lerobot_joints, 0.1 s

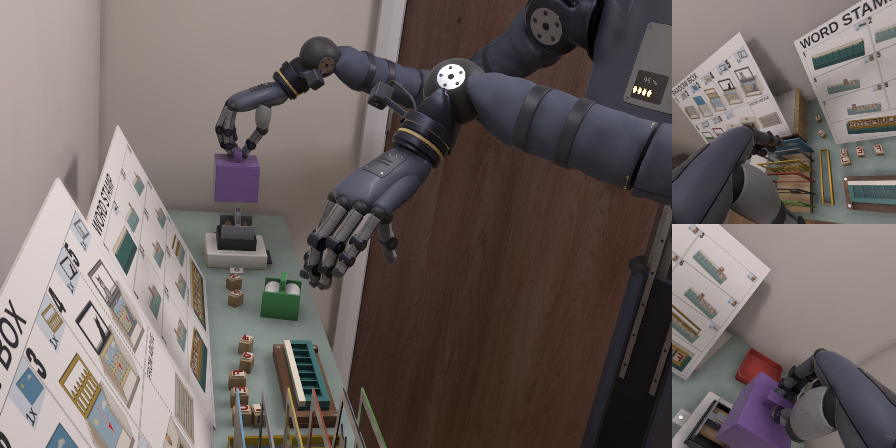R joints -23 50 36 104 42 -60 19, 425 -603 201, 13 -7 -99, 88 -45 15, 8, tips 15 36 124, 21 58 126, 5 59 126, -12 52 122, -28 53 109. L joints 71 6 -77 80 34 -84 71, 608 -61 237, 0 0 -100, -100 0 0, 96, tips 15 12 123, 21 -106 124, 4 -106 125, -13 -107 122, -28 -104 102. Torso joints 811. Base. Camera 1130 504 564, -62 -71 -35, -78 62 12
{"right_j1.pos": -23.4, "right_j2.pos": 49.8, "right_j3.pos": 35.8, "right_j4.pos": 104.4, "right_j5.pos": 41.6, "right_j6.pos": -59.9, "right_j7.pos": 19.0, "right_grip.pos": 8, "right_thumb_x.pos": 15.0, "right_thumb_y.pos": 36.1, "right_thumb_z.pos": 123.5, "right_index_x.pos": 20.6, "right_index_y.pos": 58.4, "right_index_z.pos": 126.2, "right_middle_x.pos": 4.6, "right_middle_y.pos": 59.2, "right_middle_z.pos": 125.7, "right_ring_x.pos": -12.5, "right_ring_y.pos": 51.9, "right_ring_z.pos": 121.9, "right_little_x.pos": -27.8, "right_little_y.pos": 53.2, "right_little_z.pos": 109.0, "left_j1.pos": 70.6, "left_j2.pos": 5.9, "left_j3.pos": -77.4, "left_j4.pos": 79.8, "left_j5.pos": 34.2, "left_j6.pos": -83.7, "left_j7.pos": 70.6, "left_grip.pos": 100, "left_thumb_x.pos": 15.1, "left_thumb_y.pos": 12.0, "left_thumb_z.pos": 123.1, "left_index_x.pos": 21.1, "left_index_y.pos": -105.6, "left_index_z.pos": 124.2, "left_middle_x.pos": 4.0, "left_middle_y.pos": -106.2, "left_middle_z.pos": 125.3, "left_ring_x.pos": -12.6, "left_ring_y.pos": -106.9, "left_ring_z.pos": 121.5, "left_little_x.pos": -28.1, "left_little_y.pos": -104.4, "left_little_z.pos": 102.2, "t1.pos": 810.7, "forward.pos": 0.0, "left.pos": 0.0, "turn_left.pos": 0.0}

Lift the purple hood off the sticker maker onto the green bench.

{"right_j1.pos": -25.4, "right_j2.pos": 52.0, "right_j3.pos": 39.3, "right_j4.pos": 95.8, "right_j5.pos": 48.7, "right_j6.pos": -55.2, "right_j7.pos": 11.0, "right_grip.pos": 0, "right_thumb_x.pos": 20.0, "right_thumb_y.pos": 70.9, "right_thumb_z.pos": 105.3, "right_index_x.pos": 19.6, "right_index_y.pos": 33.8, "right_index_z.pos": 114.8, "right_middle_x.pos": 4.9, "right_middle_y.pos": 47.2, "right_middle_z.pos": 120.3, "right_ring_x.pos": -12.5, "right_ring_y.pos": 51.8, "right_ring_z.pos": 121.9, "right_little_x.pos": -27.6, "right_little_y.pos": 54.0, "right_little_z.pos": 109.0, "left_j1.pos": 70.5, "left_j2.pos": 5.8, "left_j3.pos": -77.4, "left_j4.pos": 79.7, "left_j5.pos": 34.2, "left_j6.pos": -83.6, "left_j7.pos": 70.6, "left_grip.pos": 100, "left_thumb_x.pos": 15.0, "left_thumb_y.pos": 12.0, "left_thumb_z.pos": 123.1, "left_index_x.pos": 21.1, "left_index_y.pos": -105.6, "left_index_z.pos": 124.2, "left_middle_x.pos": 4.0, "left_middle_y.pos": -106.2, "left_middle_z.pos": 125.3, "left_ring_x.pos": -12.6, "left_ring_y.pos": -106.9, "left_ring_z.pos": 121.5, "left_little_x.pos": -28.2, "left_little_y.pos": -104.3, "left_little_z.pos": 102.2, "t1.pos": 811.1, "forward.pos": 0.0, "left.pos": 0.0, "turn_left.pos": 0.0}
